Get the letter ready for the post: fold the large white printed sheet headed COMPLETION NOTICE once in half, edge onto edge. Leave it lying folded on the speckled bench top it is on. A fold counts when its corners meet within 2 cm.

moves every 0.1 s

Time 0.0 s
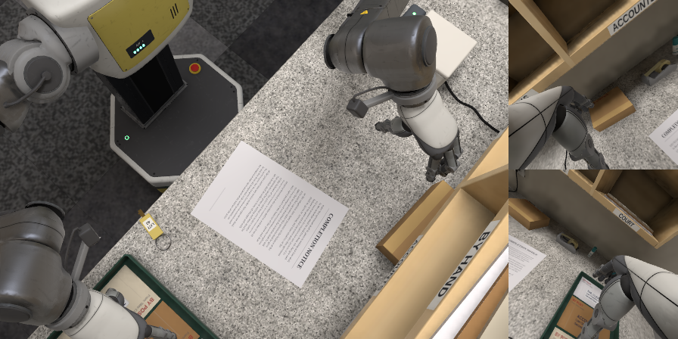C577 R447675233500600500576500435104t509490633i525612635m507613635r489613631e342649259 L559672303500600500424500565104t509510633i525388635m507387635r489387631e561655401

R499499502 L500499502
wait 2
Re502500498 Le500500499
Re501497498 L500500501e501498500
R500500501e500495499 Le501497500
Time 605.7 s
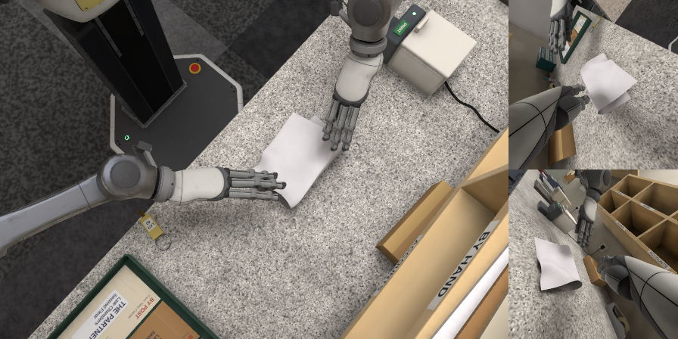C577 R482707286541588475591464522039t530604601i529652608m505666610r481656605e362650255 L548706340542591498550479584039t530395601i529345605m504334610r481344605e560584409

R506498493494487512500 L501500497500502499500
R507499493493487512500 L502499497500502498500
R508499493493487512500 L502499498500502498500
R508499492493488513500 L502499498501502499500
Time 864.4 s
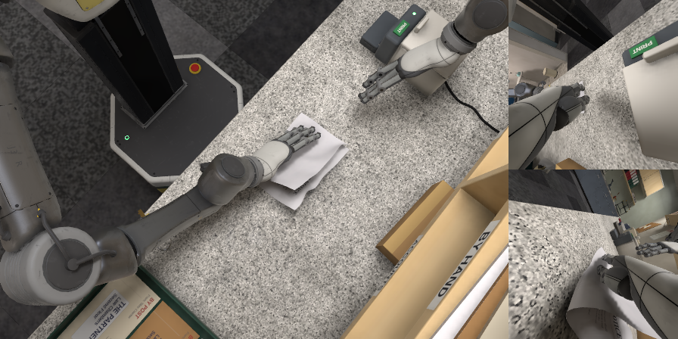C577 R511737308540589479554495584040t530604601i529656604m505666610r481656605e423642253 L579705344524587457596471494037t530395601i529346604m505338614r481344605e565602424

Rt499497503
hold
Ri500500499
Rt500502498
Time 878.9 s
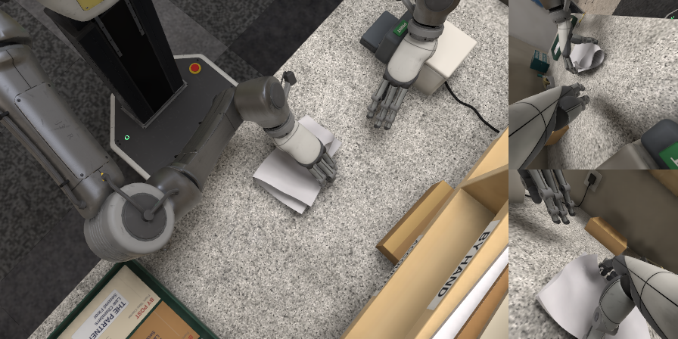C577 R521730315502600498579497439104t507478628i525626626m507627626r488623626e447647268 L577716353541591492561480576037t530395601i529346604m505338614r481344605e565602434

Rt499499500i500499501r500499501
Rt500500499
Rt500500499
hold
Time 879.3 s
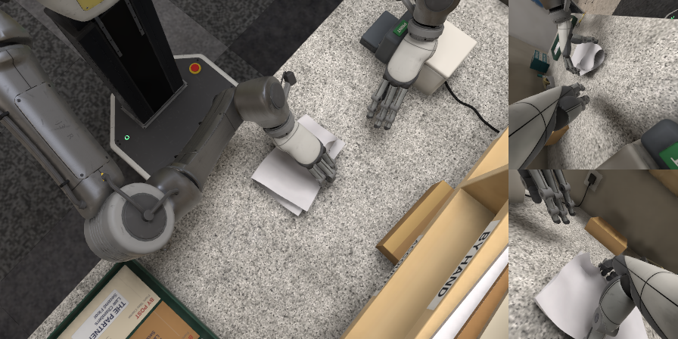C577 R521730315502600498579497439104t507477626i525626626m507627626r488622626e447647268 L577716353541591492561480576037t530395601i529346604m505338614r481344605e565602434

Rr500499500
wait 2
R497498501r500501500
R496498502500500501500t500499500i500500499r500503498
R497499501t499494498i500504496m500504497r500509494
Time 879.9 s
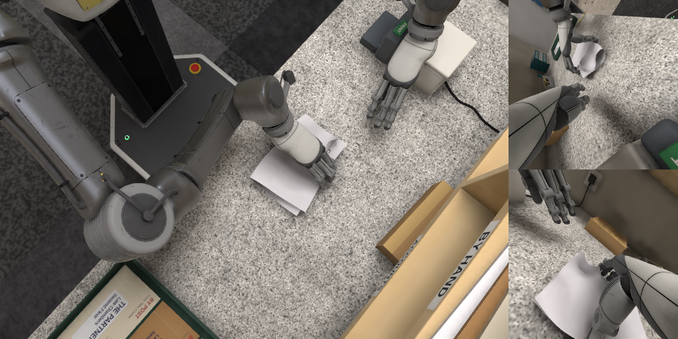C577 R521730316502600498579498439104t507476626i525626626m507627626r488623626e447647268 L577715353541591492561480576037t530395601i529346604m505338614r481344605e565602434

R500501500t499495498i500502498m500502499r500506495
R501502498t499495497i500505497m500504497r500507495
R502503498t500496495i500506495m500506495r500507494
R502502498t500494493i500508493m500508493r500509493
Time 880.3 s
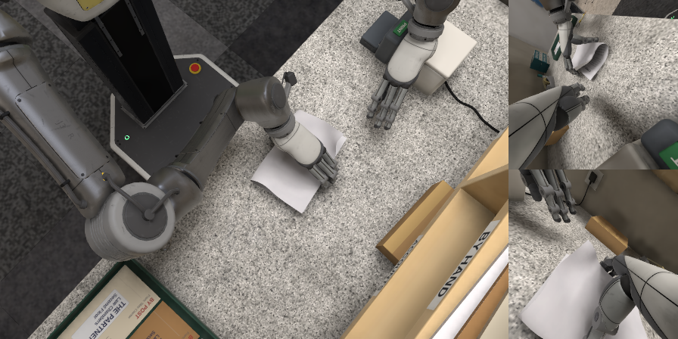C577 R521731315501600498579498439104t506469622i525632622m507632622r488632619e447647268 L577715353541591492561480576037t530395601i529346604m505338614r481344605e565602434

R501502499
Rt500497497r500503497
hold
hold
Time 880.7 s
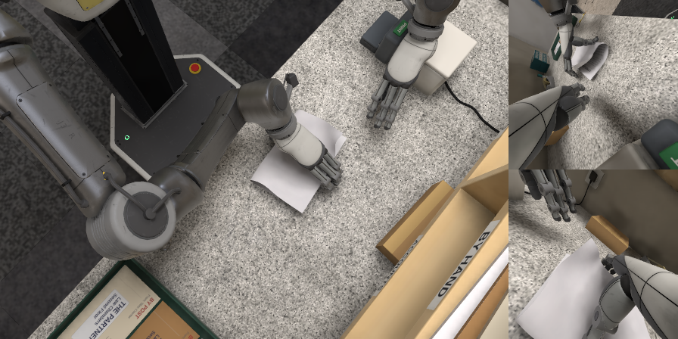C577 R522732315501600498579498439104t506464617i525637617m507638617r488638613e447648269 L577716353541591492561480576037t530395601i529346604m505338614r481344605e565602434

hold
R498499500
hold
hold
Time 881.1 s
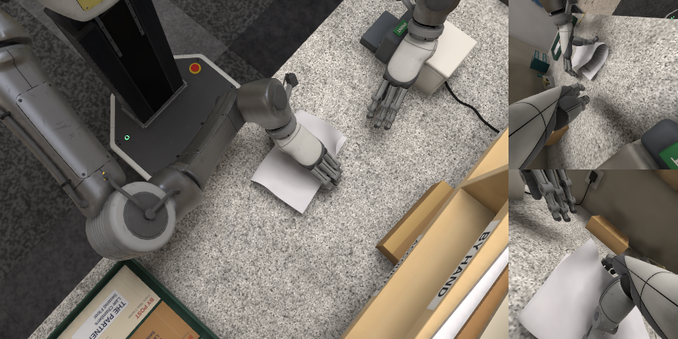C577 R522732315501600498579498439104t506464617i525637616m507638617r488638613e447648269 L577715353541591492561480576037t530395601i529346604m505338614r481344605e565602434

hold
R496493503497500496500
R492486505494500492500e500501500
R491482506492500489500e500502501
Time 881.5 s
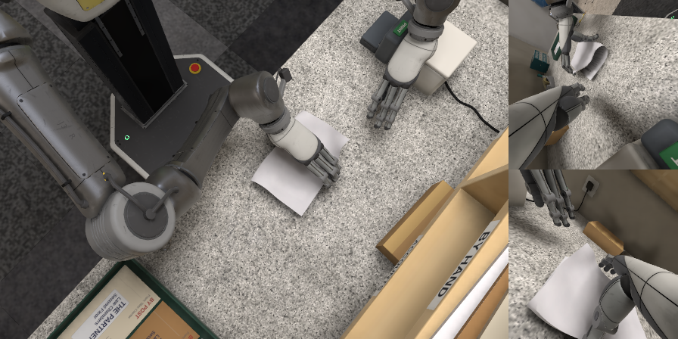C577 R520728316509599493578489439104t506464617i525637616m507638617r488639613e447648268 L577716353541591492561480576037t530395601i529346604m505338614r481344605e565602434

R492480506491500488500e501502502
R492478506490500487500e502503504
R492475506489500486500e503503504
R492472505489500486500e505502505
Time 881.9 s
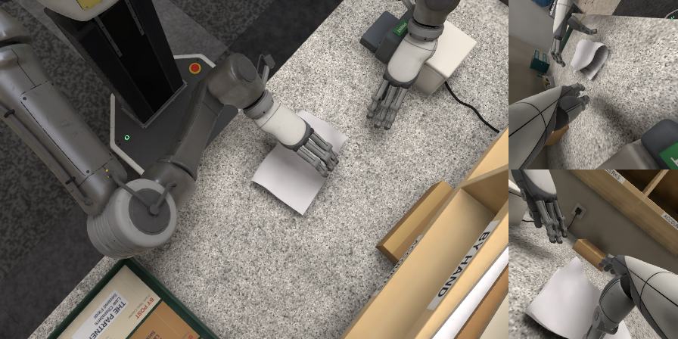C577 R518718318528594479574465442104t506464617i525637616m507638617r488639613e448649270 L577716353541591492561480576037t530395601i529346604m505338614r481344605e565602434

R493472505490500487500e505501504
R496481503493500491500e504500503
R498492501
hold
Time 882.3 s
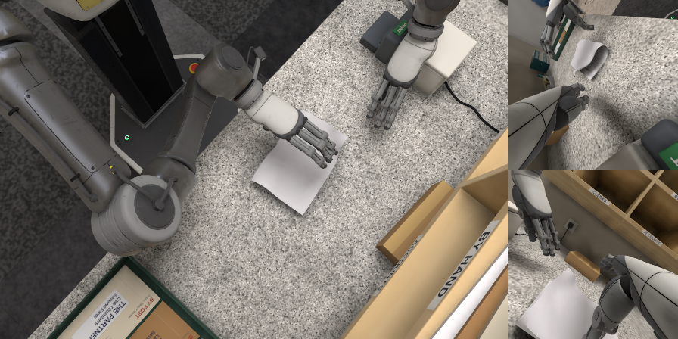C577 R518712318537588472570453446104t506464617i525637616m507638617r488639613e449650271 L577715353541591492561480576037t530395601i529346604m505338614r481344605e565602434

hold
hold
R498499500499500499500 L488507507499499502500
R498499501499500498500 L477515514498498504500
R498499501498500498500 L472519517497498505500
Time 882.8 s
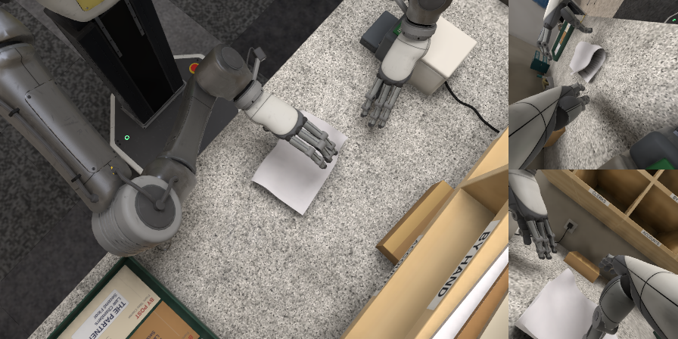C577 R517712318538588471569452446104t506464617i525637616m507638617r488639613e449650271 L573719356538592491561482578037t530395601i529346604m505338614r481344605e565605438

R498498501498500498500 L474517515496498505500
R497499500498500498500 L476516511497498506500
R497499500499500497500 L479514507497498506500
R497499499499500497500 L483512502497498506500
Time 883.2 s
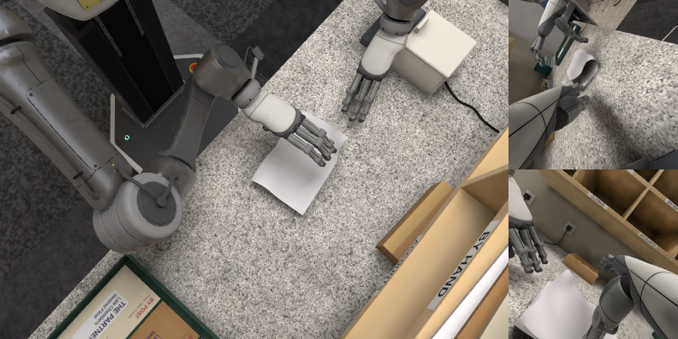C577 R517712319541586469568449447104t506464617i525637616m507638617r488639613e449651272 L563726360531594488559491580037t530395601i529346604m505338614r481344605e564615446

R498499499498500498500 L486510499497498505500
R498499500498500498500 L489507494498498503500
R498499501498500498500 L490506491498499502500
R497499500498500498500 L490505488498500502500
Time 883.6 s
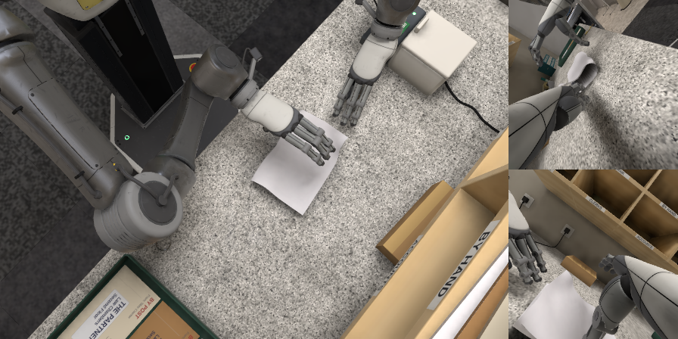C577 R517711319544584466566445449104t506464617i525637616m507638617r488639613e449652272 L558730358526595485557497582037t530395601i529346604m505338614r481344605e563622448

R497499500498500498500 L488505487
R497499500498500497500 L488504485499500502500
L487504485499500502500
R498499501499500498500 L488504485499500502500
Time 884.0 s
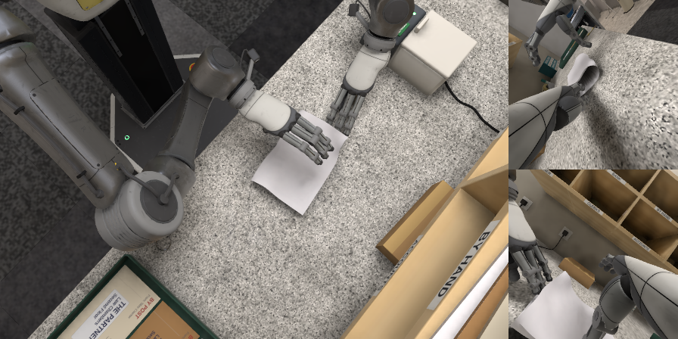C577 R516711318546581464564442450104t506464617i525637616m507638617r488639613e449653273 L554732352523596484558500582037t530395601i529346604m505338614r481344605e563626444

R498499501498500497500e503500503 L488503486499500502500
R497499501498500497500e503500503 L490502487
R498499500498500498500 L491501488498500501500
R497499500498500498500 L493500490497500500500
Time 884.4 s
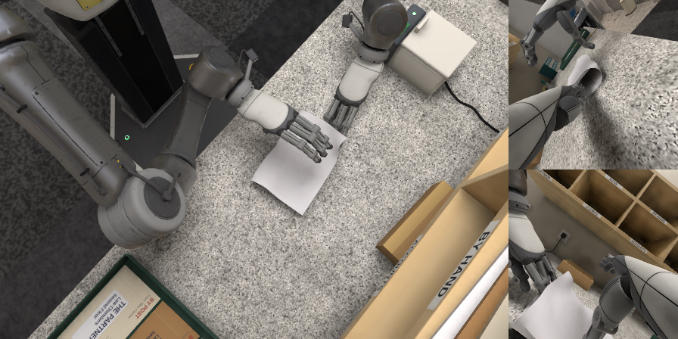C577 R516711319549579462562438452104t506464617i525637616m507638617r488639613e450653274 L550734346521596483557502582037t530395601i529346604m505338614r481344605e563630440

R497499500498500498500e495508501 L493499493496500499500
R498499500499501498500e492511500 L494496494494500497500
R498499500499501497500e492511500 L494494495493500495500
R497498500498500497500e493509500 L495492495493500494500
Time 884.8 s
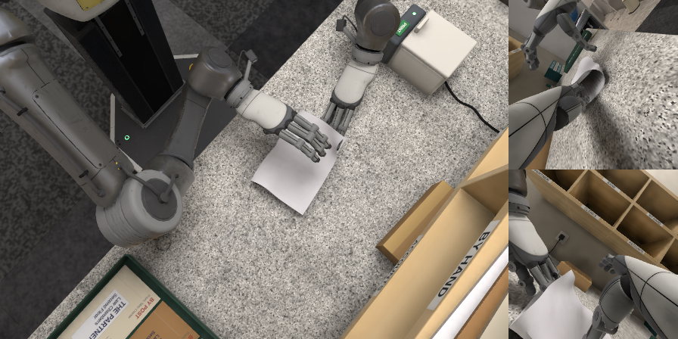C577 R516711319551576460560435453104t506464617i525637616m507638617r488639613e448657275 L548733343524594475558506582037t530395601i529346604m505338614r481344605e561635444

R497499500498500498500e493509500 L495490496493500494500
R498499500498500498500e493508501 L496489496493500494500
R498500500498500497500e493509501 L497487496492499494500
R498499500498500497500e493508501 L499485497492499494500
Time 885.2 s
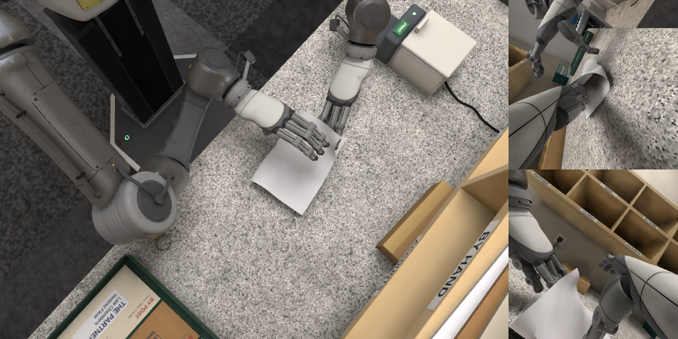C577 R515710319554573458558432455104t506464617i525637616m507638617r488639613e445661275 L547728341532588466558510581037t530395601i529346604m505338614r481344605e559640450

Re493508500 L499485499493500495500
R498499500499500498500 L499489499496500497500
R498500500
hold
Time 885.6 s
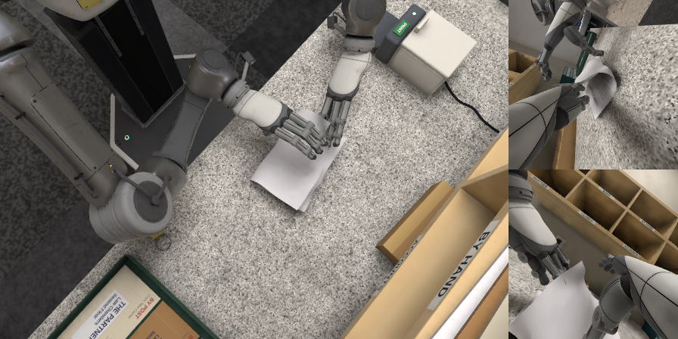C577 R515710319555571457556430456104t506464617i525637616m507638617r488639613e443664275 L547724340536585461558512581037t530395601i529346604m505338614r481344605e557642454

hold
hold
hold
L498499500
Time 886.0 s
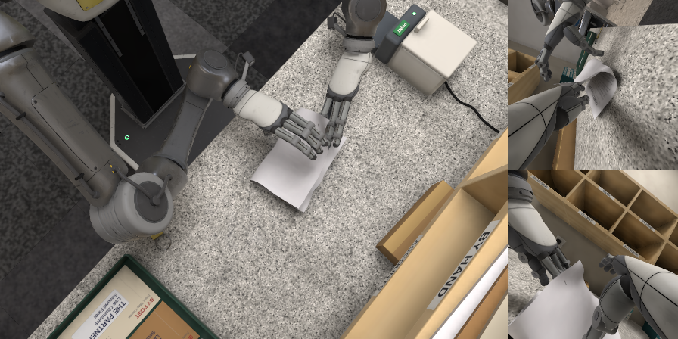C577 R515710319555571457556430456104t506464617i525637616m507638617r488639613e443664275 L547724340536585461558512581037t530395601i529346604m505338614r481344605e557642454

L497499500
hold
hold
hold
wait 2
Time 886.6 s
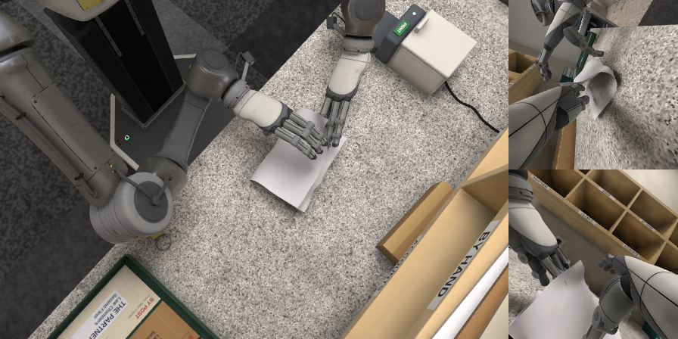C577 R515710319555571457556430456104t506464617i525637616m507638617r488639613e443664275 L547724340536585461558512581037t530395601i529346604m505338614r481344605e557642454

Re496502499 L498503498499501503500
R498498499 L497506496497502507500
Re492506498 L496507496497502508500
R498498499e491507499 L496507496497502508500
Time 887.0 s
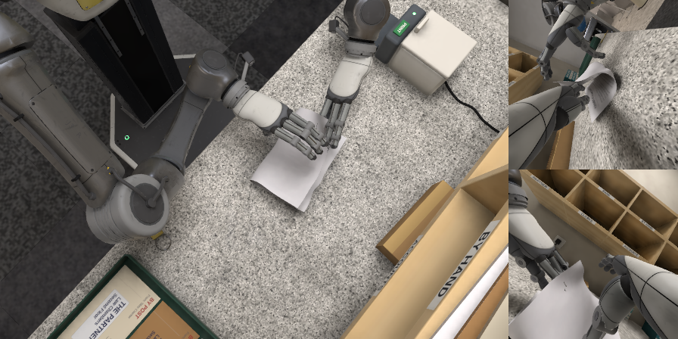C577 R515710318555571457556430456104t506464617i525637616m507638617r488639613e441665275 L546727339527586457558520579037t530395601i529346604m505338614r481344605e554648455

R498498499e491507499 L496506495497502509500
R498498499e492506499 L496506495497502509500
R498498499e492506499 L496505495497502509500
R498498499499500499500e492506500 L495504494497502509500
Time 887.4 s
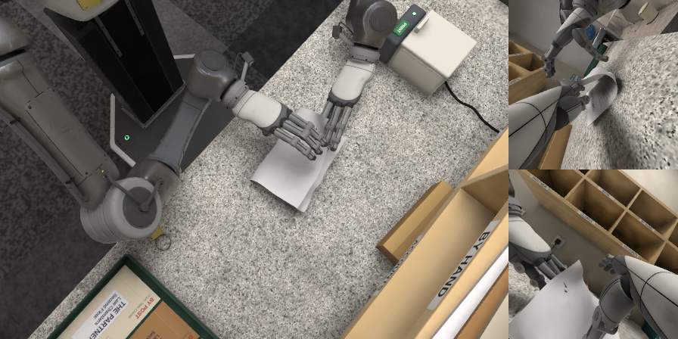C577 R515709318555571457556430456104t506464617i525637616m507638617r488639613e438668275 L544729336514587453557532575037t530395601i529346604m505338614r481344605e551656456

R498498499e492506500 L495503494497502508500
Re492506500 L494502494497502507500
R497499499e492506500 L494500494497502505500
R497498499500500499500e492506500 L494499494497501503500
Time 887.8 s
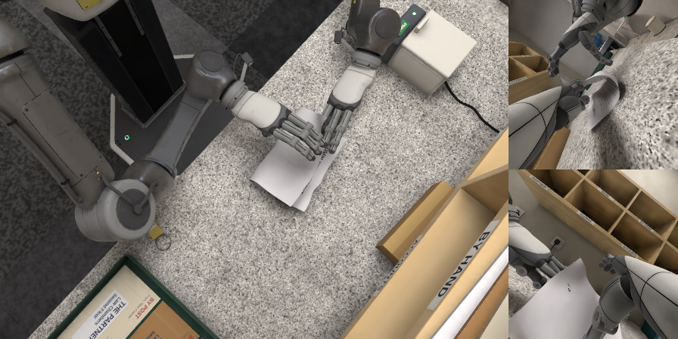C577 R514709317555571456556429456104t506464617i525637616m507638617r488639613e434671275 L542730334504586448556541572037t530395601i529346604m505338614r481344605e548661454

Re492506500 L493499494497500501500
Re492506501 L493499493497500500500
R498498499e492506501 L492499492498501501500
R498498499499500499500e491506500 L492500493498501501500
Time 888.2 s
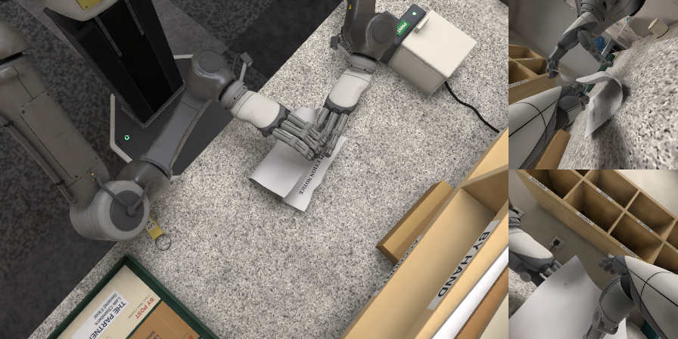C577 R514709317556570456555429456104t506464617i525637616m507638617r488639613e431673276 L539730331503584446556544570037t530395601i529346604m505338614r481344605e546664453

R498498498e491507501 L492499493497500501500
Re492506501 L492499492497500501500
Re492506501 L492498492497500501500
R498498499 L492499492497500501500
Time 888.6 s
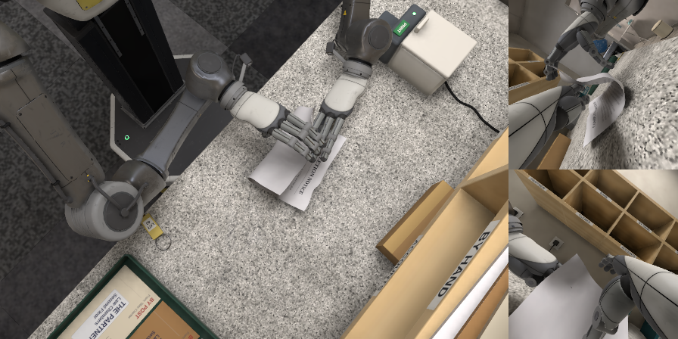C577 R514708317556570456555428457104t506464617i525637616m507638617r488639613e427676277 L536730327501581442555548568037t530395601i529346604m505338614r481344605e544668452

Re495503500 L491499491497501501500
R498498499500500499500 L492499492498501501500
L494498495
hold
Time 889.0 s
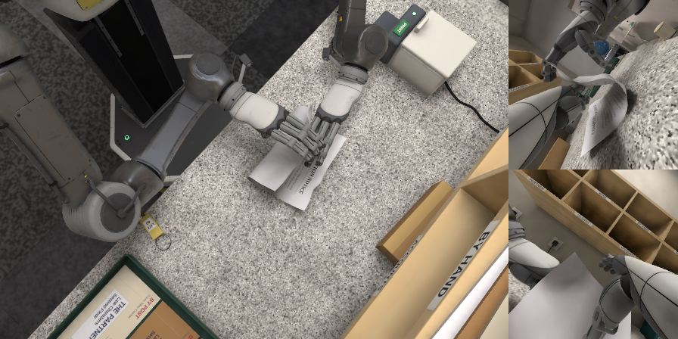C577 R514708316557569456554428457104t506464617i525637616m507638617r488639613e426677277 L534730324500580440555550566037t530395601i529346604m505338614r481344605e543671450

hold
hold
L504500504502498498500
L508501508505497496500
